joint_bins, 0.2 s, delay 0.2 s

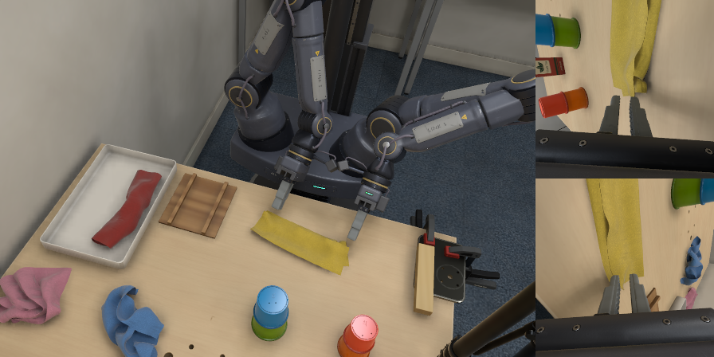R joints -86 41 -29 135 -78 36 52, 346 -18 44, 72 -16 -67, 66 -14 74, 13. L joints 67 31 83 152 -126 49 10, 376 179 52, 73 -12 -68, -67 11 -73, 13. Torso joints 325. Base. Camera 1049 124 988, -63 -16 -76, -31 95 6

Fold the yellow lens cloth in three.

148 118 139 115 156 129 83 171 158 108 148 108 204 95 63 30 128 128 128 128
